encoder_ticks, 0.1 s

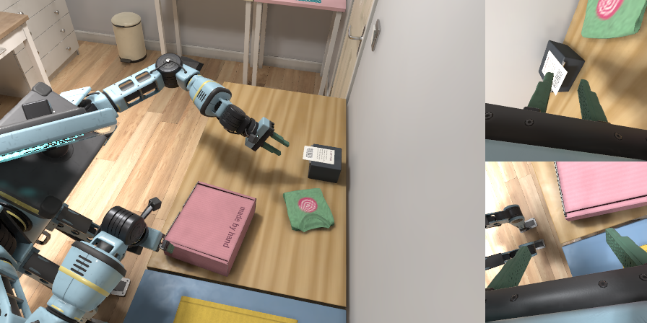R joints 131 47 -76 120 -73 81 -7, 443 -117 920, 3 38 -92, 99 -13 -2, 110. L joints 147 50 -117 90 -130 41 -14, 750 347 919, 85 4 -52, -51 -17 -85, 37. Torso joints 268. Base. Camera 769 -618 1813, -11 69 -71, 98 20 4
3536,2584,1185,3417,1213,2973,1966,110,3717,2621,717,3077,566,2520,1893,37,268,0,0,2048

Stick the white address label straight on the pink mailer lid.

3534,2596,1188,3420,1217,2977,1958,110,3700,2645,711,3052,536,2446,1842,37,268,0,0,2048
